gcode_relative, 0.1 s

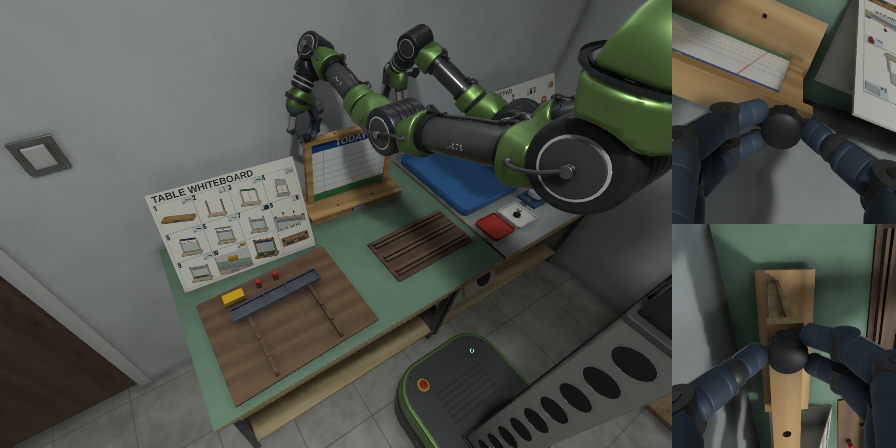R 742 -29 314, -9 0 -100, -100 1 9, 22, tips 0 -19 146, 12 20 147, -12 20 147. L 765 282 314, 1 -9 -100, -19 98 -9, 21, tips 0 19 146, 12 -19 147, -12 -18 147. Base. Camera -37 666 874, 58 -36 -73, -52 -86 1

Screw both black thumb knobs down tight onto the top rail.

T1 G91 G1 X0.2 Y-0.5 Z-0.4 A0.0 B0.0 C-8.5 S6.0
T1 M100 (thumb) 0.0 5.6 -1.4
T1 M100 (middle) 0.0 -3.0 -1.0
T2 G91 G1 X0.7 Y-0.7 Z0.0 A0.0 B0.0 C-8.3 S4.6
T2 M100 (thumb) 0.0 -3.6 -1.7
T2 M100 (index) 0.0 3.0 -1.1
T2 M100 (middle) 0.0 1.3 -1.2
